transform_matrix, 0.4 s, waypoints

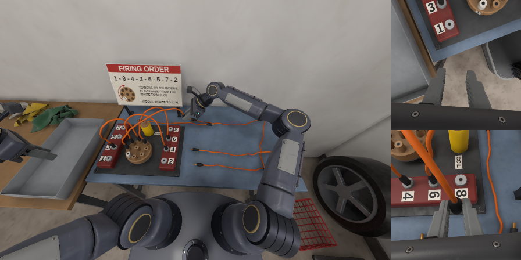R 527 83 182, -4 65 -76, 100 5 -1, 17. L 218 499 312, 18 -9 -98, -43 -90 0, 28. Base. Head 3 53. Camera 47 5 701, 60 3 -80, 5 -100 0
right matrix: -0.026 0.999 -0.039 0.527 0.756 0.045 0.653 0.083 0.654 -0.013 -0.756 0.182; gripper: 0.017
left matrix: 0.883 -0.431 0.184 0.218 -0.423 -0.902 -0.085 0.499 0.203 -0.002 -0.979 0.312; gripper: 0.028
base: 0.000 0.000 0.000
head: 0.049 0.921

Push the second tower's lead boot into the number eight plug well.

right matrix: 0.007 1.000 -0.015 0.532 0.710 0.005 0.704 0.112 0.704 -0.016 -0.710 0.113; gripper: 0.000
left matrix: 0.883 -0.431 0.184 0.218 -0.423 -0.902 -0.085 0.499 0.202 -0.002 -0.979 0.312
